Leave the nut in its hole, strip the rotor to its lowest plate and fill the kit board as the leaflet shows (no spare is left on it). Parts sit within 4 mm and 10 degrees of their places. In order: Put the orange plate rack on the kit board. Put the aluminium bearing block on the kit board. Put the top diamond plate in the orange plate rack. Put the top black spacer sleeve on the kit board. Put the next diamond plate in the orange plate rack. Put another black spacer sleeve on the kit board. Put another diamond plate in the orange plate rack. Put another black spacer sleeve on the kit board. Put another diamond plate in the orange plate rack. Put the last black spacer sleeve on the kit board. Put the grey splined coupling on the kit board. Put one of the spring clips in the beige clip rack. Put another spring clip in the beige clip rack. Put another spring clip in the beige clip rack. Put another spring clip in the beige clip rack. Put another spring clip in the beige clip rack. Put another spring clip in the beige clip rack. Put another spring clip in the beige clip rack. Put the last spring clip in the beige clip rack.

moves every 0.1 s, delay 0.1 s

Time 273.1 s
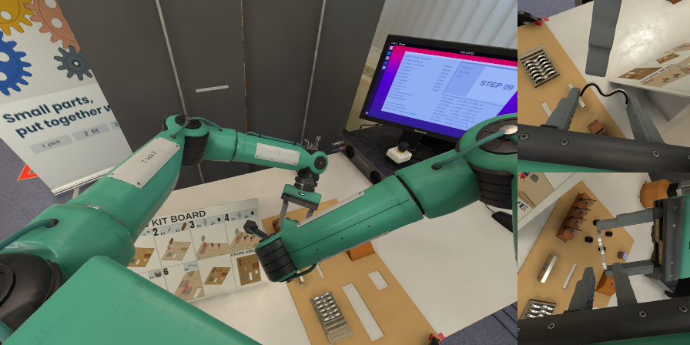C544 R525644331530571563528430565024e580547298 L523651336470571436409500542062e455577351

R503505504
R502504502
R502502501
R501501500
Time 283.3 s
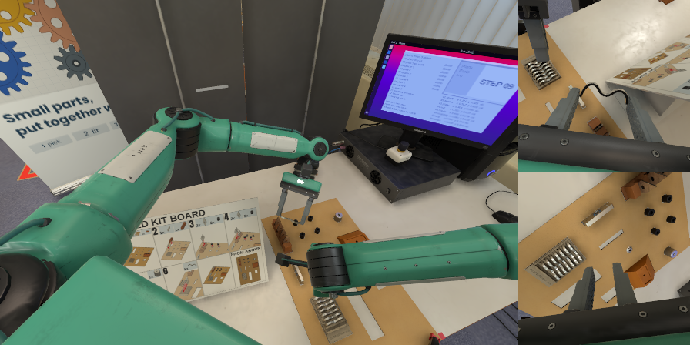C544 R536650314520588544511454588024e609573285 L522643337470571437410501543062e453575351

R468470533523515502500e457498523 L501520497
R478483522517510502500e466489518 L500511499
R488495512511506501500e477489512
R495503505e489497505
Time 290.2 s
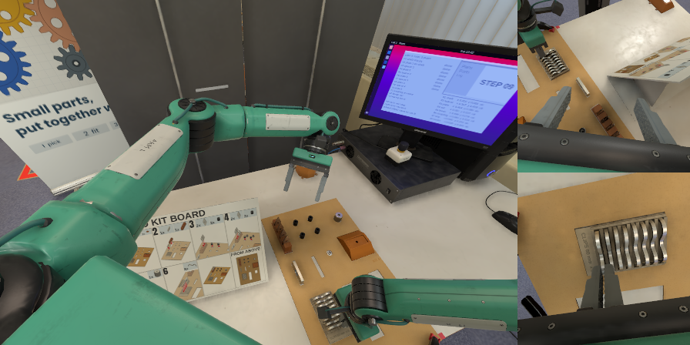C544 R559688286501600502468499595004e633583261 L529627351470571436409500542083e461567351

R500503499
hold
hold
hold
R499499499500500500510
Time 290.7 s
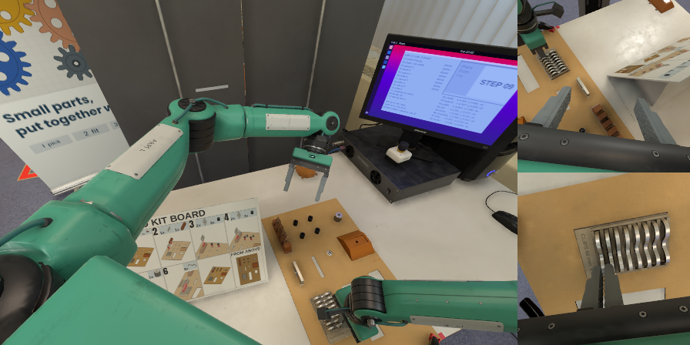C544 R560689286501600502468499595004e633583261 L529627351470571436409500542083e461567351

R499499499500500500506
hold
hold
R499496499
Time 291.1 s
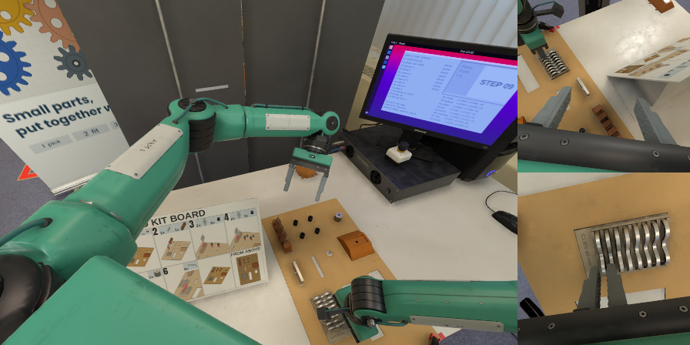C544 R559689286501600502468499595010e633583261 L529627351470571436409500542083e461567351

R499492499
R500485500
R500477499
R500475499
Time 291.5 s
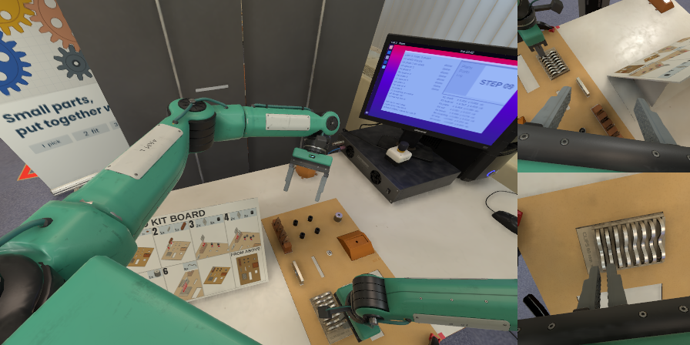C544 R559683285501600502468499595010e634580261 L529627351470571436409500542083e461567351

R499480499
R499489499
hold
R500499499
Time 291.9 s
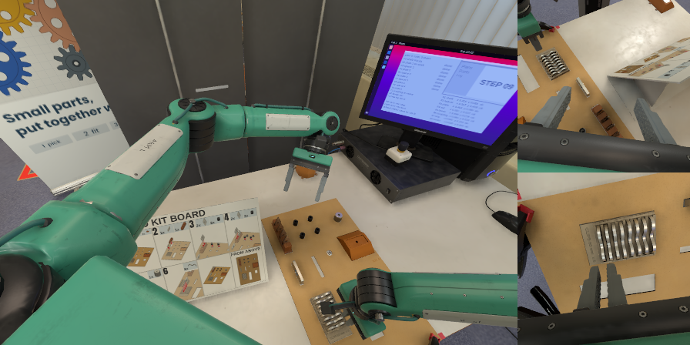C544 R559677285501600502468499595010e636577260 L529627351470571436409500542083e461567351

hold
hold
R499495499e499494503 L499494498
R500489499 L498488498
R503480499 L492481496
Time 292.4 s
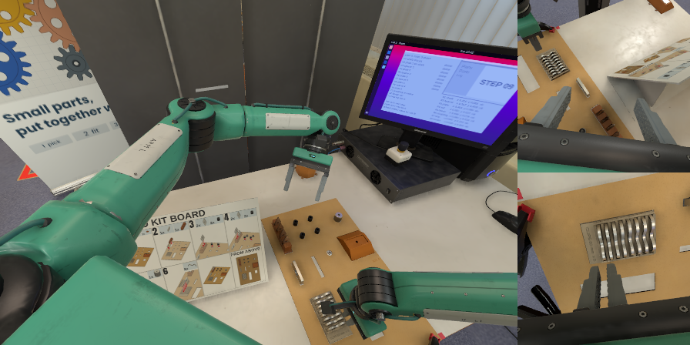C544 R559676285501600501468499595010e636574261 L529625351470571436409500542083e460566351

R509472500501500500540 L485478493500500500497
R521464500500500500540 L473483488e471489504
R534458500500500500540 L461491484e461492504
R548456501500500500540e528459455 L451496480e451495502
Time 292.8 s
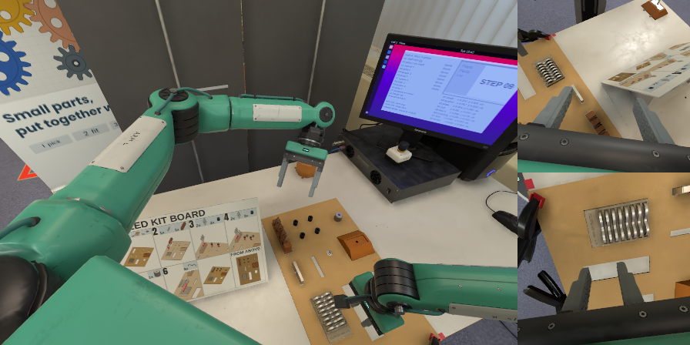C544 R568660286501600502469498595053e643562252 L518618346470571436409500542080e447560353

R555458501500500500528e526461447 L447498478e448497499
R551466501 L452500480500500500500
R541476500 L462503484
R527489501 L477505491
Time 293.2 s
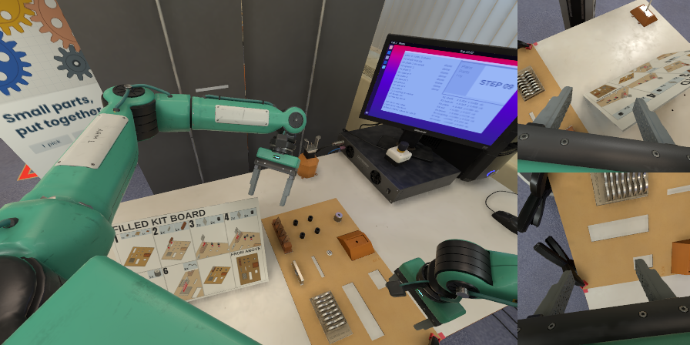C544 R589647287500600502469498595081e653551232 L500619339471571436409500542080e427560352

R515500501 L488508496
R506506500 L496508498
R501505499 L499506499
hold
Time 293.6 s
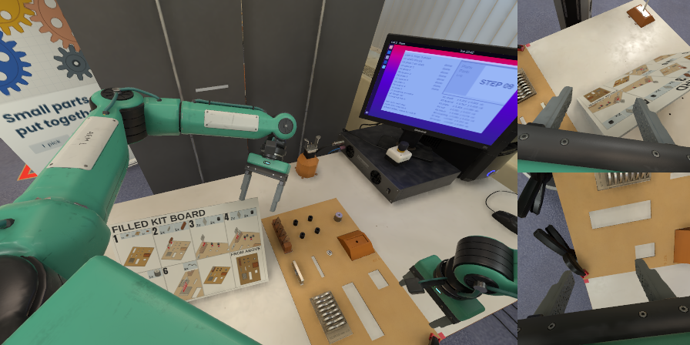C544 R593648287500600502469498595081e653551228 L497622338470571436409500542080e424561351

hold
L499499498
hold
hold
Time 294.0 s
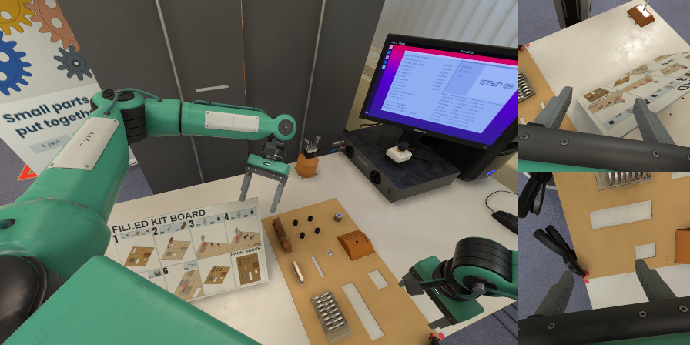C544 R593648287501600502469498595081e653551229 L497622338470571436409500542080e424561352

hold
hold
L499499499
hold
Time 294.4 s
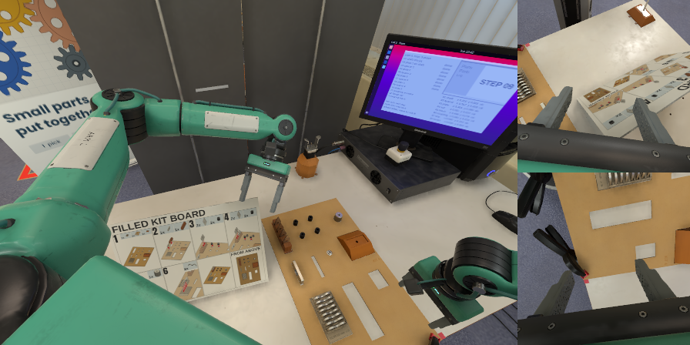C544 R593648287501600502469498595081e653551229 L497622338470571436409500542080e424561352

hold
hold
hold
hold
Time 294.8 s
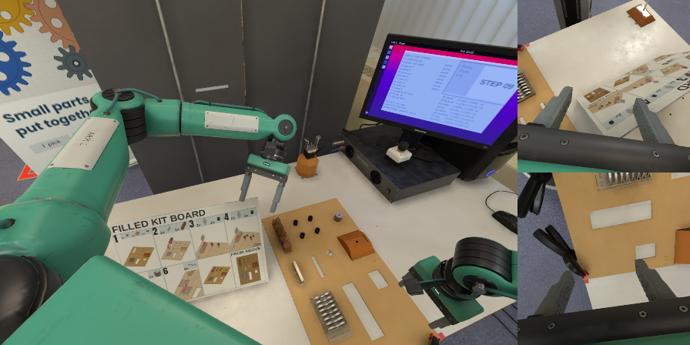C544 R593648287501600502469498595081e653551229 L497622338470571436409500542080e424561352

done
